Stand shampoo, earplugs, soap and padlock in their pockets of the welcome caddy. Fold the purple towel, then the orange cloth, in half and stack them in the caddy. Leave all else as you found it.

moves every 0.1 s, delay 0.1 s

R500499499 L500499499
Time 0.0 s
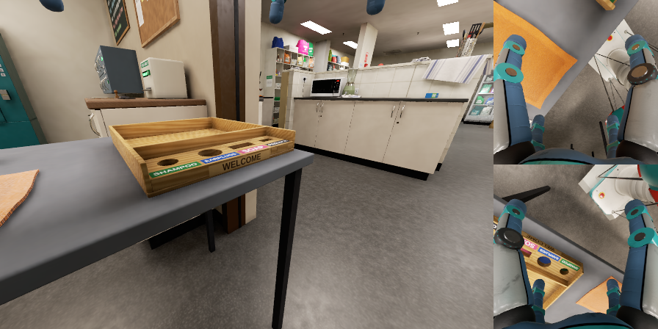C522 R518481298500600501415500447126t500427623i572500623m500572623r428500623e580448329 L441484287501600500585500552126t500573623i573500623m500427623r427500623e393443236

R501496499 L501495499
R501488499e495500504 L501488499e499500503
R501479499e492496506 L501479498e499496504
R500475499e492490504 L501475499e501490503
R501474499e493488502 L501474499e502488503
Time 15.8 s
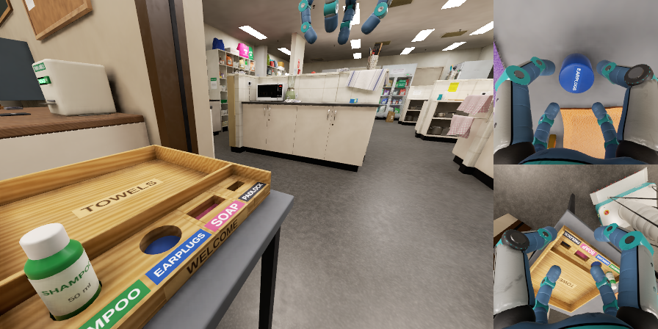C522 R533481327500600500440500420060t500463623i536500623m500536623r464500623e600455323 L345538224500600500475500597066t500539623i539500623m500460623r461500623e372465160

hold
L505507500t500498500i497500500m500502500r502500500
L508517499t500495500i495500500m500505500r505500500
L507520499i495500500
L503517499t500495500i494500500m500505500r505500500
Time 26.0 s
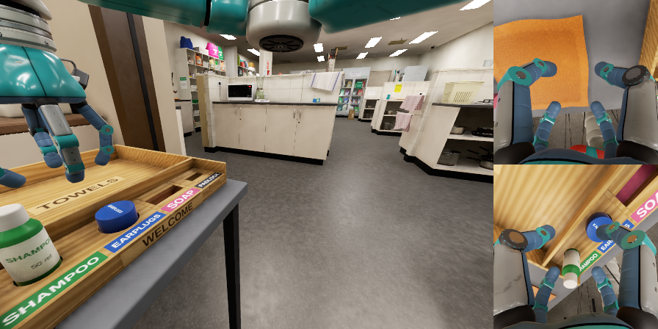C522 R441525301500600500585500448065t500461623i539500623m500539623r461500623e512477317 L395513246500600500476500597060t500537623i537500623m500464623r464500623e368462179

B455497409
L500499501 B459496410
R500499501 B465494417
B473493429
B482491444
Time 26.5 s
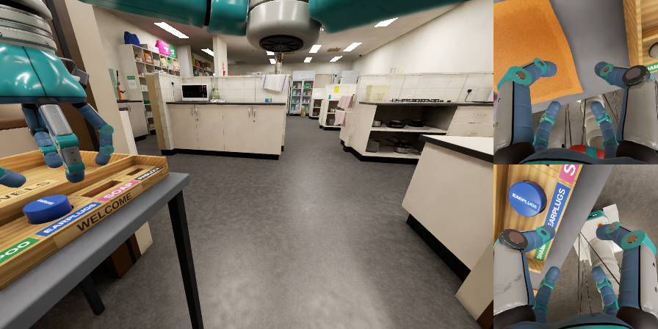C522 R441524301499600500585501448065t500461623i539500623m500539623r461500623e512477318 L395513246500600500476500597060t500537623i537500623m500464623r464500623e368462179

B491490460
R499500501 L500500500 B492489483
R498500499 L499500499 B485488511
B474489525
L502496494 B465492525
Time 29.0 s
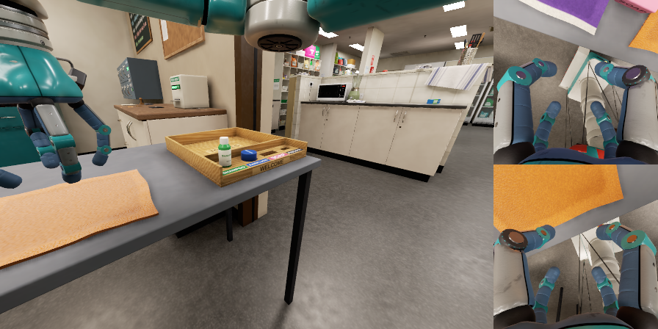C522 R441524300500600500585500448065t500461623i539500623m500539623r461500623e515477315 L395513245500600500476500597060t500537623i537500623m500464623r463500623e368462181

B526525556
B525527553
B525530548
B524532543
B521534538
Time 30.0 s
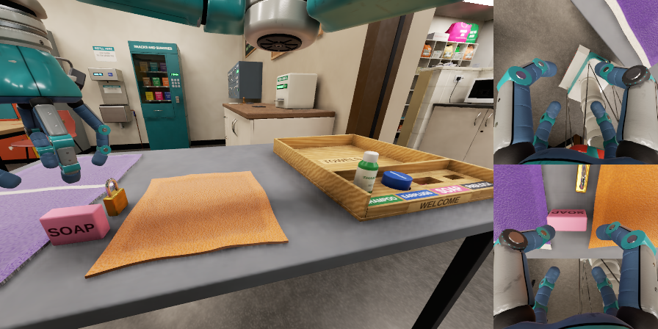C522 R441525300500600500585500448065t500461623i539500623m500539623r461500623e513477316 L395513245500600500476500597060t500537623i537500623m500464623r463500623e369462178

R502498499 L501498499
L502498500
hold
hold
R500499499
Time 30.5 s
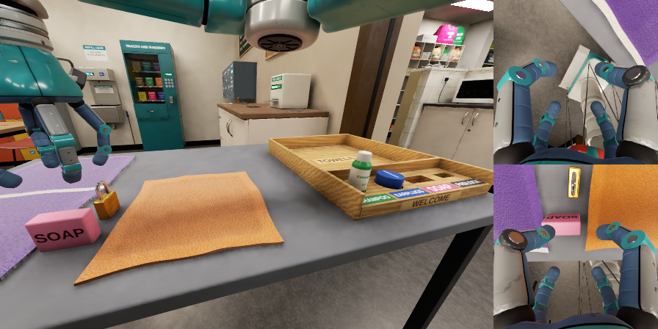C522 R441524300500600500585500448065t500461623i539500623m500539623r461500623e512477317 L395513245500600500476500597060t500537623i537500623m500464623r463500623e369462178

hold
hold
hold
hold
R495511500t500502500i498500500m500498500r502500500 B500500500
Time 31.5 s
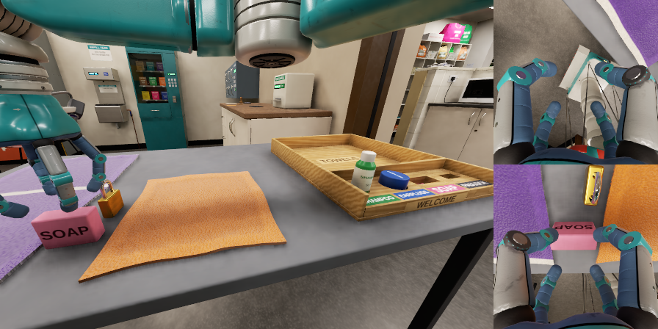C522 R436536300500600499585500447056t500465623i535500623m500535623r465500623e508483313 L395513245500600500477500597060t500537623i537500623m500464623r463500623e369462177

R499497496t500507498i490500497m500490497r510500497 L501498496
Rt500498501i503500501m500503501r497500501 L500499497500499500500
R499499500
R499500499t500497501 L500499498
R499506498500499500500
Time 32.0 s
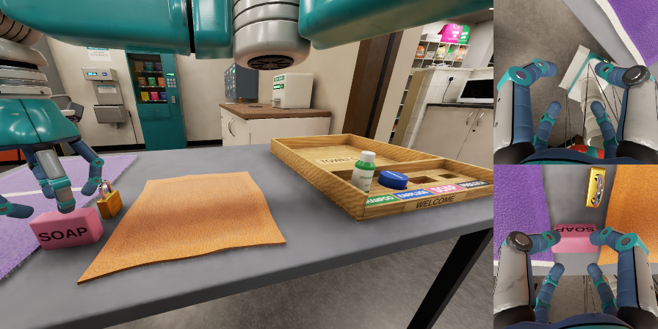C522 R435536300500600500585500448051t500468623i531500623m500531623r469500623e507484313 L395513245500600500476500597060t500537623i537500623m500464623r463500623e369462178

R498514498
R498516499i501500500m500501500r499500500
R500514499
R501508499
hold
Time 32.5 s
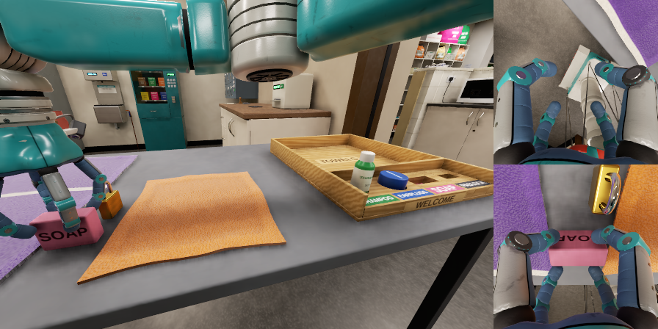C522 R435544300500600500586500448052t500467623i532500623m500532623r468500623e507487311 L395513245500600500476500597060t500537623i537500623m500464623r463500623e369462178

hold
hold
Rt500505500i495500500m500495500r505500500
hold
Rt500505500i495500500m500495500r505500500
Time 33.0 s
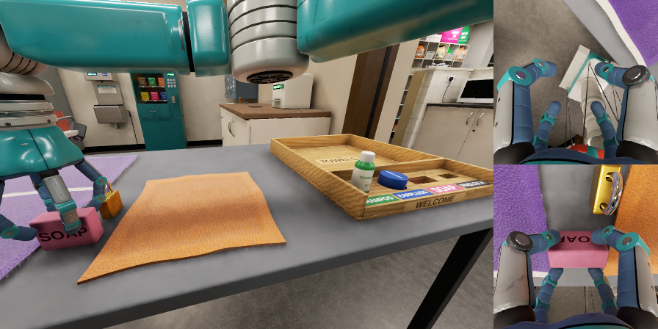C522 R435544300500600500586500448046t500471623i530500623m500530623r470500623e507488311 L395513245500600500476500597060t500537623i537500623m500464623r463500623e369462178

Rt500505500i495500500m500495500r505500500
Rt500505500i495500500m500495500r505500500
Rt500505500i495500500m500495500r505500500
Rt500499500i497500500m500499500r501500500
Rt500504498i494500497m500493497r507500497
Rt500509497i488500495m500487495r513500495
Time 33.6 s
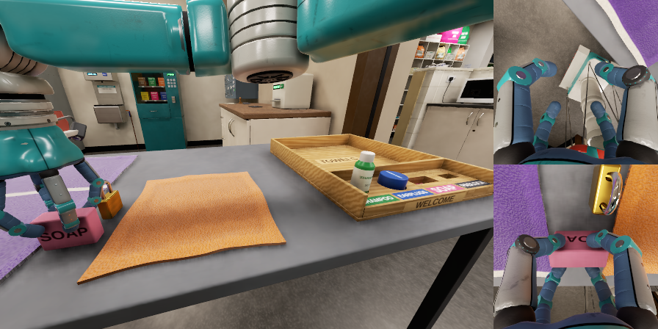C522 R435544300500600500586500448038t500474623i525500624m500526624r474500624e507488311 L395513245500600500476500597060t500537623i537500623m500464623r463500623e369462178

Rt500513495i483500493m500483493r517500493
hold
hold
R504484501i485500494
R509470502
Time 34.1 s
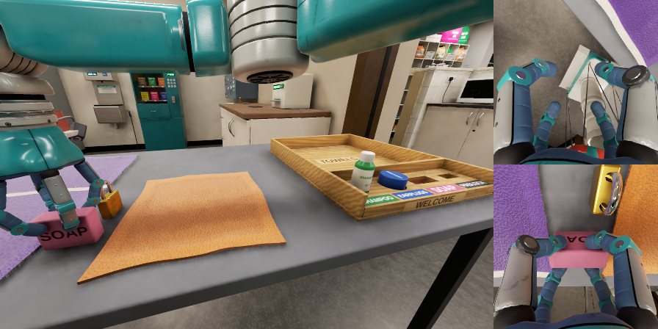C522 R435543300500600500586500448034t500477623i523500623m500524623r476500623e507488311 L395513245500600500476500597060t500537623i537500623m500464623r463500623e369462178

R518469504500505500500
R525476504500510500500e522488520
R526483505500515499500e522492518
R525488505500518499500e522495516
R527491505500519499500
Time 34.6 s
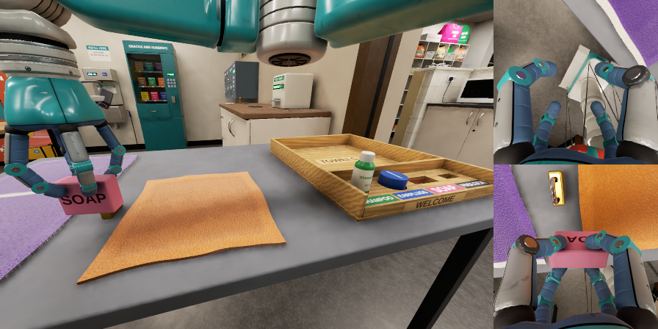C522 R447530303500600500573500431034t500477623i523500623m500524623r476500623e518481321 L395513245500600500476500597060t500537623i537500623m500464623r463500623e369462178

R530492506500519499500
R533493506500519500500
R534493506500519500500
R535494507500518499500
R535494507500518499500
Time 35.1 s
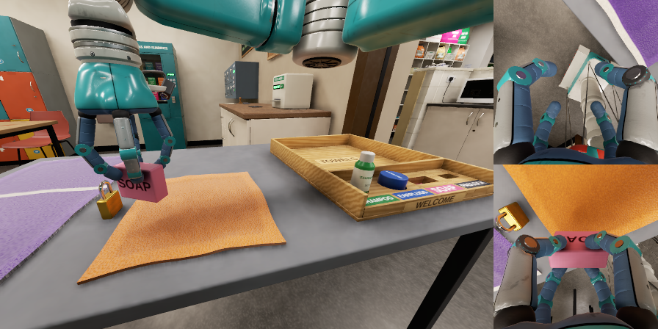C522 R465527307500600500544500410034t500477623i523500623m500524623r476500623e534481330 L395513245500600500476500597060t500537623i537500623m500464623r463500623e369462178

R535494506500519500500
R534493506500519500500
R534494507500519499500
R535494507500519499500
R535494507500519499500
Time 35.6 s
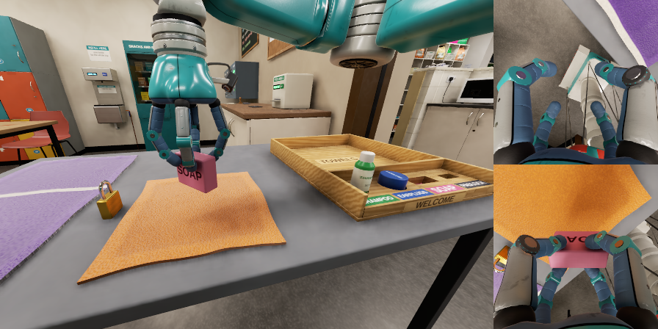C522 R482525311500600500513500401034t500477623i523500623m500524623r476500623e548480335 L395513245500600500476500597060t500537623i537500623m500464623r463500623e369462178

R535493507500519499500e536492503
R535493507500519500500
R534494506500518500500
R534494506500518499500
R534494507500519499500
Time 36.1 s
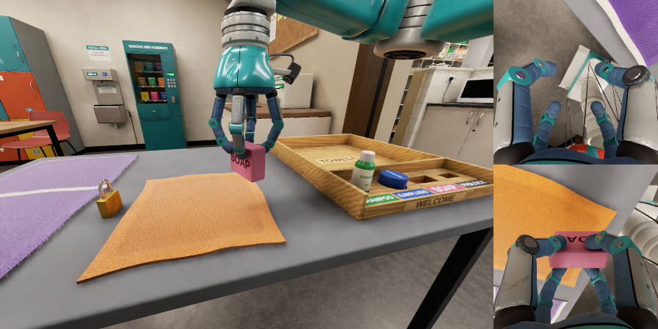C522 R501522315500600500477500403034t500477623i523500623m500524623r476500623e568477336 L395512245500600500476500597060t500537623i537500623m500464623r463500623e369462178

R535494507500519500500
R535494507500519500500
R535494507500519499500
R534494507500518499500
R534494506500518500500
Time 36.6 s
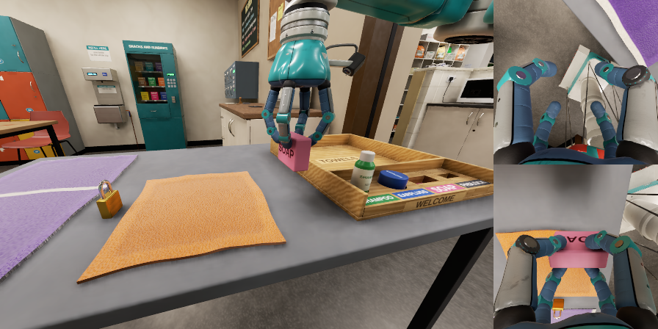C522 R522519320500600500441500419034t500477623i523500623m500524623r476500623e594471329 L395512245500600500476500597060t500537623i537500623m500464623r463500623e369462178

R535494506500519500500
R535493507500519499500
R534493507500519499500
R534494507500519500500
R535494507500518500500
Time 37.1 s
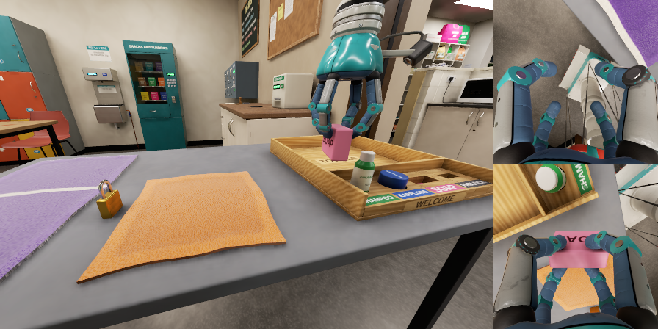C522 R539517323500600500418500443034t500477623i523500623m500524623r476500623e610465319 L395513245500600500476500597060t500537623i537500623m500464623r463500623e369462178

R535494507500518499500
R534494507500519499500
R534494507500519500500
R534494506500519500500
R534493506500519499500
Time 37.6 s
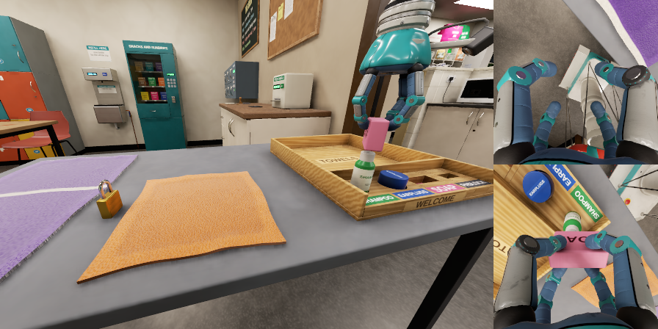C522 R560514328500600500402500479034t500477623i523500623m500524623r476500623e625452297 L395512245500600500476500597060t500537623i537500623m500464623r463500623e369462178

R534493507500519499500
R535494508501519500500
R535495507501518500500
R533495506500518500500e505492478
R531496506500519500500
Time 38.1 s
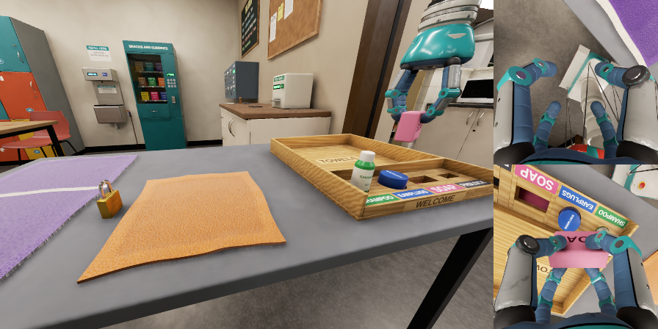C522 R577512332500600500401500511034t500477623i523500623m500524623r476500623e628445284 L395512245500600500476500597060t500537623i537500623m500464623r463500623e369462178

R529499507500519499500
R527503506500519499500
R524507505500518500500
R522512504500516500500
R521526504500510500500
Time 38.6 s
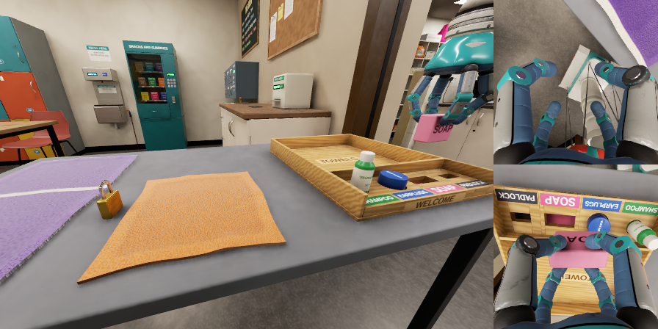C522 R593515336500600500412500548034t500477623i523500623m500524623r476500623e629442276 L395513245500600500476500597060t500537623i537500623m500464623r463500623e369462178

R520539504
R513539502
R505531500
R500521499
R500513499
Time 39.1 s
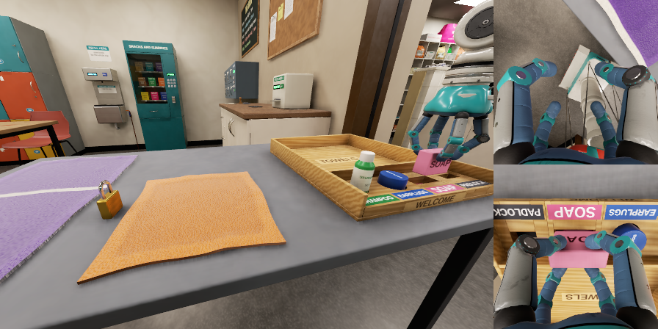C522 R599533337500600499414500550034t500477623i523500623m500524623r476500623e629444281 L395513245500600500476500597060t500537623i537500623m500464623r463500623e369462178

R500506499
hold
hold
hold
R501498505500501500500
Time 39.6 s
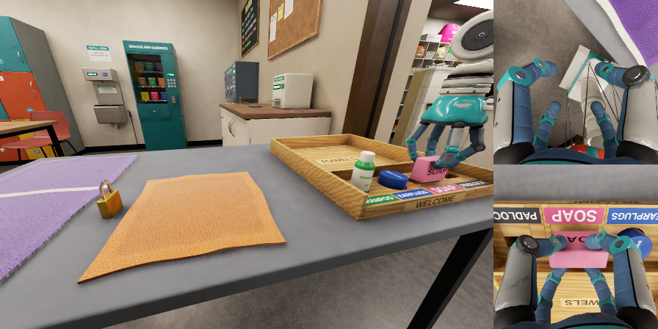C522 R599536337500600500414500550034t500477623i523500623m500524623r476500623e629445282 L395513245500600500476500597060t500537623i537500623m500464623r463500623e369462178

R502498510
R501499508
R501500502
R501500499t500511495i485499494m499485494r515499494
R501501499i485499494m499485494r515499494
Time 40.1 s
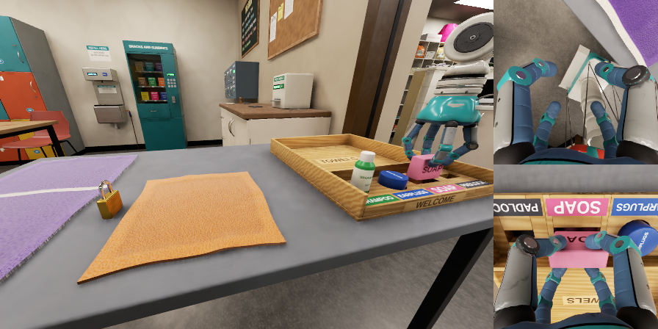C522 R599536340500600499414500551034t500477623i523500623m500524623r476500623e629446284 L395513245500600500476500597060t500537623i537500623m500464623r463500623e369462178

R500505500i485499494m499485494r515499494
R500508500i485499494m499485494r515499494
R500509499i485499494m499485494r515499494
R500509499i485499494m499485494r515499494
R500507500i485499494m499485494r515499494
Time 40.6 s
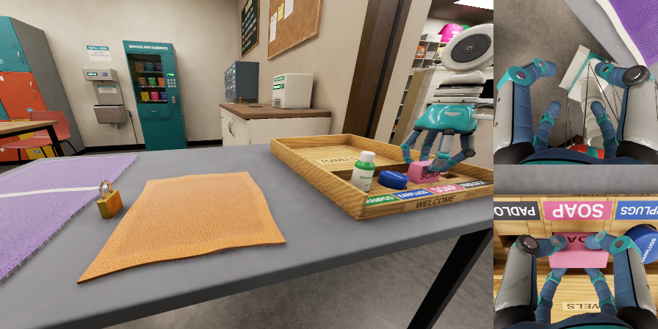C522 R599541340500600499414500551034t500477623i523500623m500524623r476500623e629448287 L395513245500600500476500597060t500537623i537500623m500464623r463500623e369462178

R501505500i485499494m499485494r515499494
Ri485499494m499485494r515499494
Ri485499494m499485494r515499494
Ri485499494m499485494r515499494
Ri485499494m499485494r515499494
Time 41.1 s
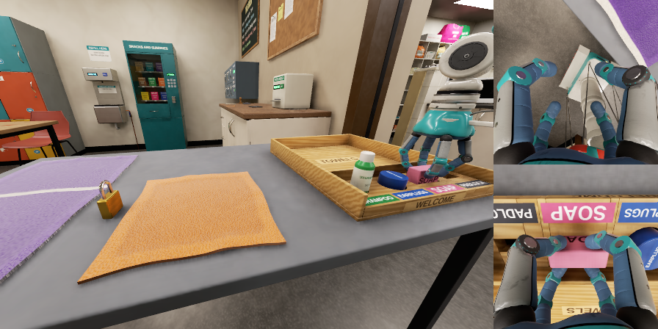C522 R599542340500600500414500551034t500477623i523500623m500524623r476500623e628448287 L395513245500600500476500597060t500537623i537500623m500464623r463500623e369462178

Rt500508497i489499496m499488496r512499496
R500500499t500503499i496500499m500496499r504500499
Rt500499500i501500500m500501500r499500500
R500498500t500498500i502500500m500502500r498500500
R500494500t500497500i503500500m500503500r497500500
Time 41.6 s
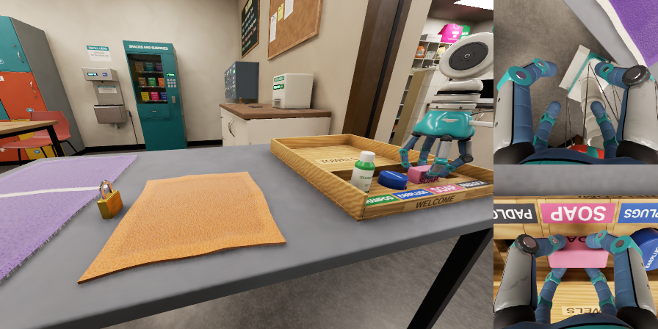C522 R599542340500600500414500551037t500475623i525500623m500526623r474500623e628448287 L395513245500600500476500597060t500537623i537500623m500464623r463500623e369462178

R499482500t500496500i504500500m500504500r496500500
R497469499t500493500i507500500m500507500r493500500
R489459498r495500500
R479456497500499500500i504500500m500504500
R467465495500492500500t500499500
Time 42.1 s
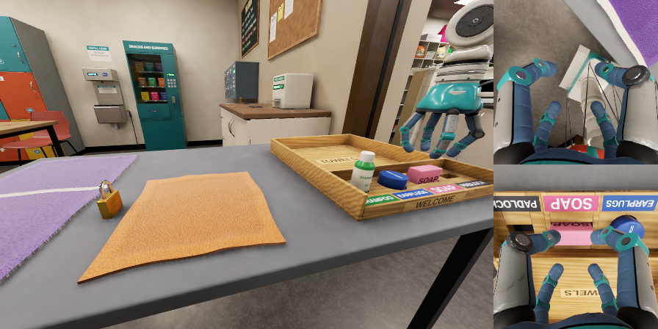C522 R596528339500600500414500551051t500468623i532500623m500532623r468500623e629445283 L395513245500600500476500597060t500537623i537500623m500464623r463500623e369462178

R457477494500486500500
R451490493500484500500
R449499493500485500500
R448502493500486501500
R447503493500487501500
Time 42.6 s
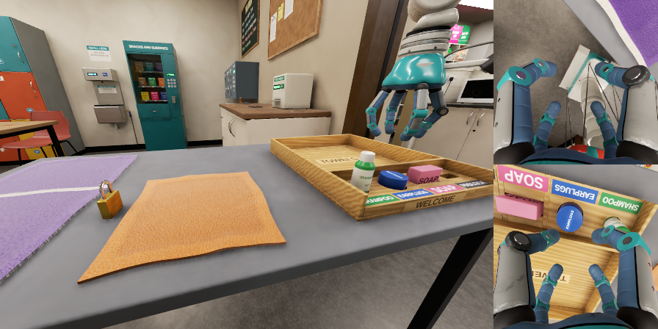C522 R571520336501600500404500528053t500467623i533500623m500533623r468500623e627449291 L395513245500600500476500597060t500537623i537500623m500464623r463500623e369462178

R447504492500487500500
R447504492500486500500e474526545
R448503493500486501500e467525543
R448503493500487501500e461526541
R448504492499487500500e457523538
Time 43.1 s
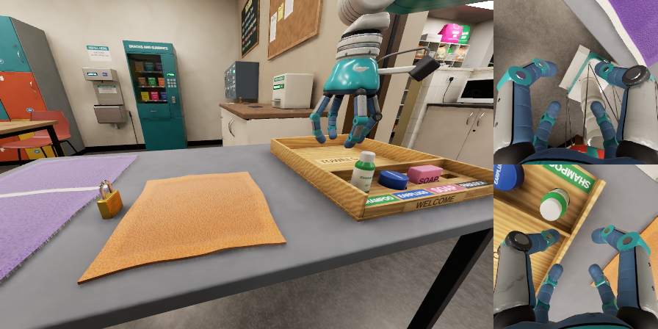C522 R541523332500600500400500502053t500467623i533500623m500533623r468500623e614464315 L395513245500600500476500597060t500537623i537500623m500464623r463500623e369462178

R447503492500487500500e453520534
R447503492500487501500
R448504492500486501500
R448504492500486500500
R447503492500487501500
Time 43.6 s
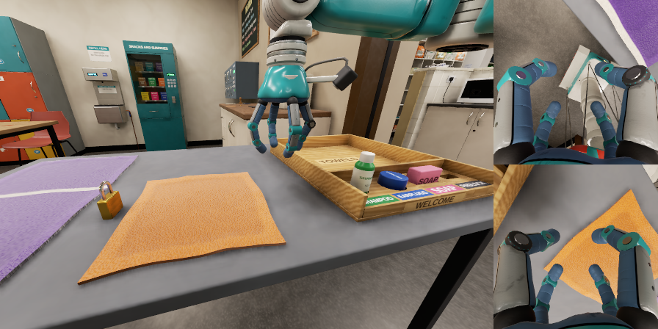C522 R509526327501600500403501474053t500467623i533500623m500533623r468500623e581477334 L395513245500600500476500597060t500537623i537500623m500464623r463500623e369462178

R448503493500487501500
R448503492500487501500
R447503492500486501500
R448503492500486500500
R448503493501487500500
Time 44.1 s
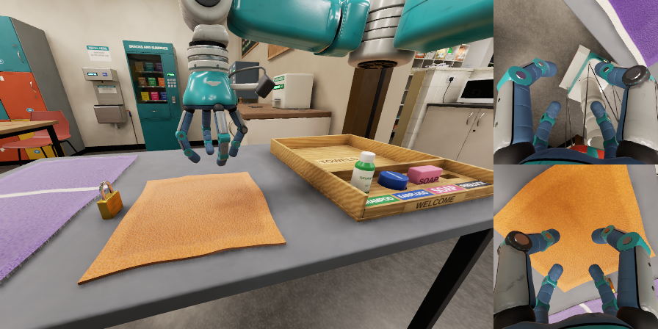C522 R483528323500600499412500452053t500467623i533500623m500533623r468500623e557481336 L395513245500600500476500597060t500537623i537500623m500464623r463500623e369462178

R448503492501487501500
R448504492500487501500e452499485
R448503492500487501500
R447503492500487501500
R449503492500487501500
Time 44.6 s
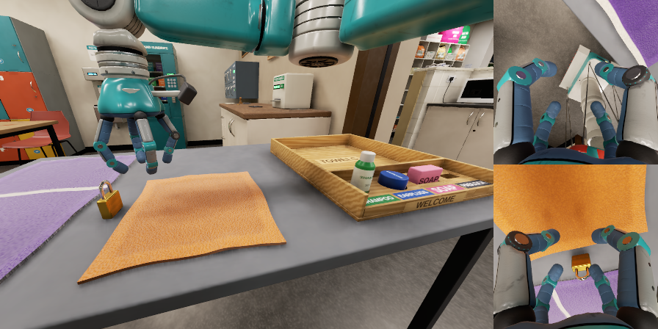C522 R450530318501600499429500430053t500467623i533500623m500533623r468500623e523481325 L395513245500600500476500597060t500537623i537500623m500464623r463500623e369462178

R459502494500489501500
R471501496501492501500
R485500498
hold
hold
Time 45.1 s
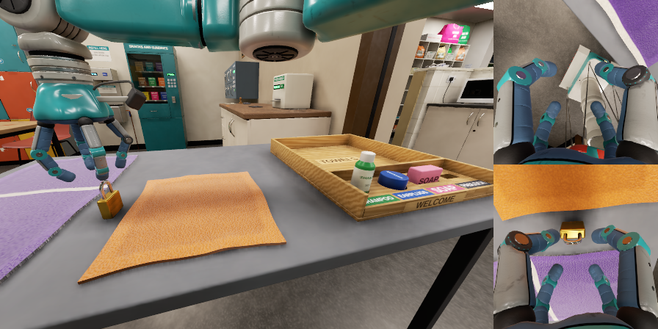C522 R437531316500600500438500422053t500467623i533500623m500533623r468500623e509481315 L395513245500600500476500597060t500537623i537500623m500464623r463500623e369462178

hold
hold
R500502501500497500500t500504500i496500500m500496500r504500500
R500507503500494500500t500505500i495500500m500495500r505500500
R501513502500495500500t500505500i495500500m500495500r505500500
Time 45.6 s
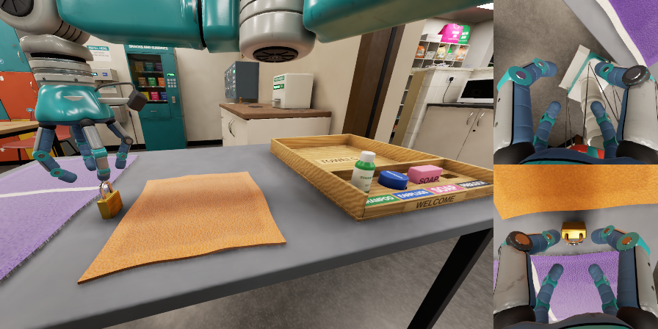C522 R437533317500600500441500419047t500470623i530500623m500531623r470500623e509482315 L395513245500600500476500597060t500537623i537500623m500464623r463500623e369462178

R501517502500497500500t500505500i495500500m500495500r505500500
R501520501t500505500i495500500m500495500r505500500
R500520499t500505500i495500500m500495500r505500500
R500519498t500505500i495500500m500495500r505500500
R500515499t500505500i495500500m500495500r505500500
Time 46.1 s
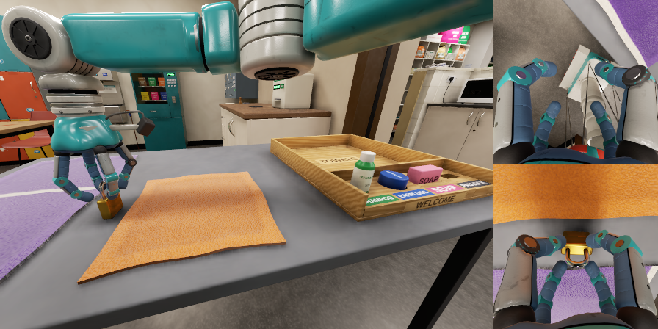C522 R437544317500600500444500417033t500478623i523500623m500524623r477500623e509488314 L395513245500600500476500597060t500537623i537500623m500464623r463500623e369462178

R501508500t500499500i495500500m500495500r505500500
Rt500498500i495500500m500495500r505500500
R500499499i495500500m500494500r505500500
Ri499500500m500500499r506500500
R501496499t500504499i494500498m500495498r505500498
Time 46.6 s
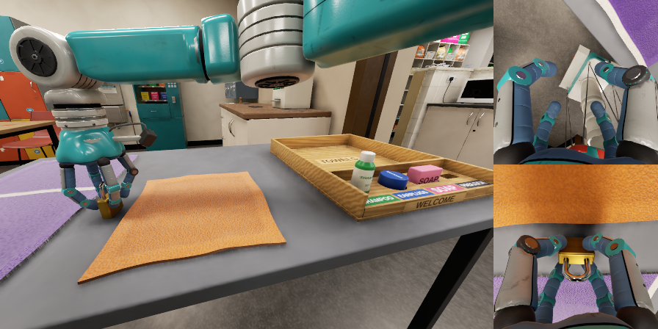C522 R437547317500600500443500418029t500477623i519500624m500519624r482500624e509489314 L395513245500600500476500597060t500537623i537500623m500464623r463500623e369462178

R502484500t500509497i488500494m500489495r510500495
R506471501t500512495i482500491m500482492r515500491e506483508
R517462502500502500500t500511495i482500490r515500491e517479517
R530461504500505500500i483500491m500484492e528482524
R541469506500509500500e539487528
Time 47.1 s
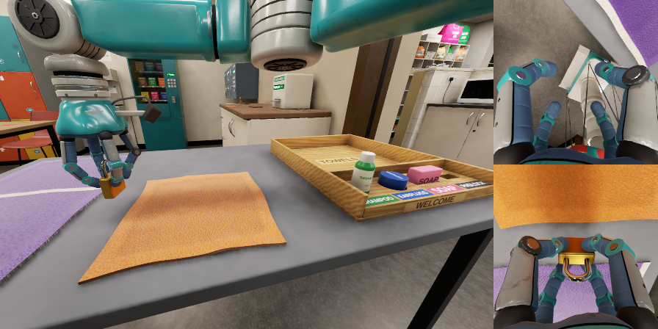C522 R444533319500600500440500420024t500480622i518500623m500517623r484500622e517482321 L395513245500600500476500597060t500537623i537500623m500464623r463500623e369462178

R548478506500513500500i484500492
R551486506500514499500r514500493
R552490507500513500500
R553493507499513500500
R553493507499513499500
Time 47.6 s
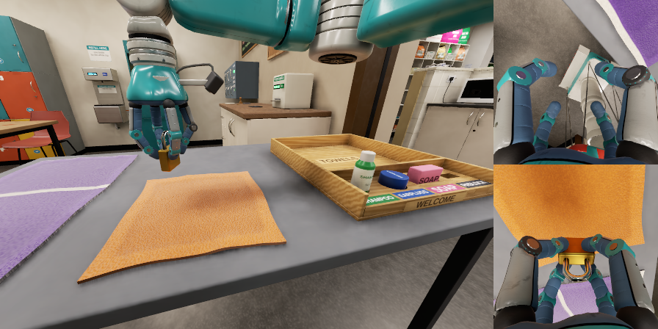C522 R471525323499600500423499437024t500480622i518500623m500517623r484500622e544479334 L395512245500600500476500597060t500537623i537500623m500464623r463500623e369462178

R552493506500512499500
R552493506500512499500e551493504
R553493507500512500500e552490500
R552492507500512500500
R552493506500512499500
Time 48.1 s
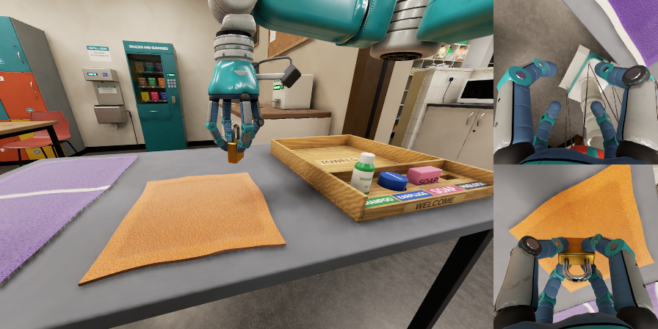C522 R497524327499600500411500454024t500480622i518500623m500517623r484500622e567477336 L395513245500600500476500597060t500537623i537500623m500464623r463500623e369462178

R552493506500512499500
R552493507500512500500
R552492507500512500500
R552492507499512500500
R552493507499512500500
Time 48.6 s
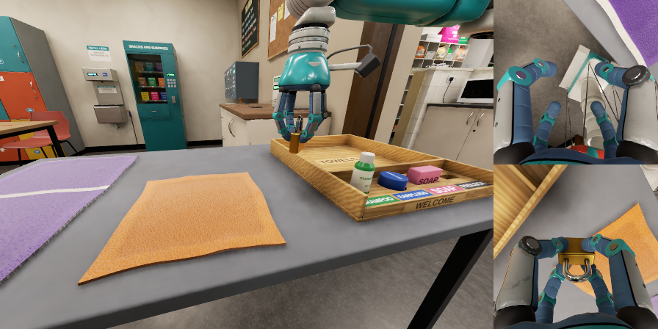C522 R526520331499600500403499476024t500480622i518500623m500517623r484500622e596471328 L395513245500600500476500597060t500537623i537500623m500464623r463500623e369462178

R552493507499513500500
R552492507499512501500
R552492507499512501500
R552493507499512501500
R552493507499512501500i484501492m501485492r514501493
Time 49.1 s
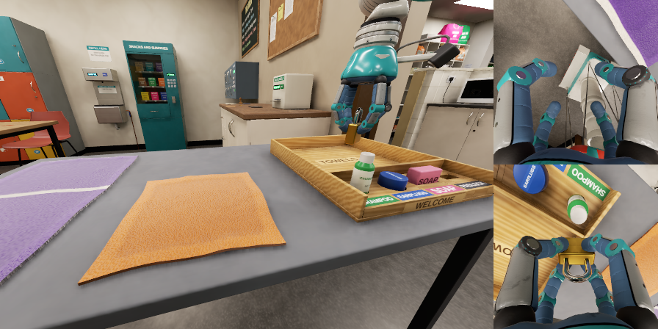C522 R555517336497600498400497500024t500480622i518500623m500517623r484500622e620459308 L395513245500600500476500597060t500537623i537500623m500464623r463500623e369462178

R552492507499512501500i484501492m501485492r514501493e516477458
R552492507499513501500i484501492m501485492r514501493e512481462
R552493507500513501500i484501492m501485492r514501493e508484466
R553493507500512500500i484501492m501485493r514501493
R552493507499512500500i484501492m502485493r514501493
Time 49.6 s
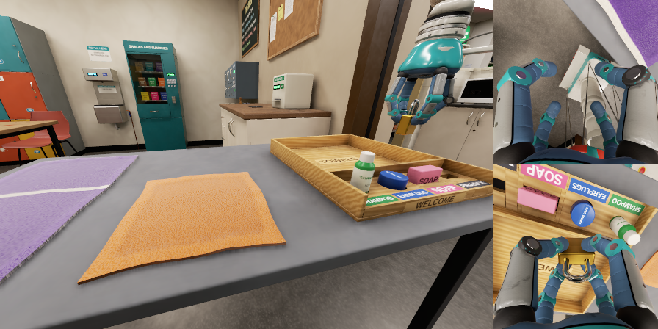C522 R584514340494600498403495523024t500480622i518500623m500517623r484500622e629447285 L395513245500600500476500597060t500537623i537500623m500464623r463500623e369462178

R552494507499513501500i484501492m502485493r514501493
R552498507499513501500i484501492m502485492r514501493
R550507507499513501500i484501492m502485492r514501493
R545517507499513501500i484501492m502485493r514501493
R534531505499508501500i483501492m502485493r514501493
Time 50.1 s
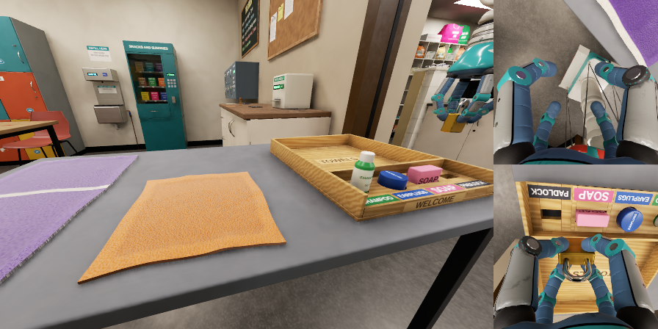C522 R614517345491600497413493549024t500480622i518500623m500517623r484500622e630443277 L395513245500600500476500597060t500537623i537500623m500464623r463500623e369462178

R522540502500503500500i483501492m502485493r514501493
R511537500i484501492m502485493r514501493
R504528500i483501492m502485493r514501493
R501520499i483501492m502485493r514501493
R500513499i483501492m502485493r514501493
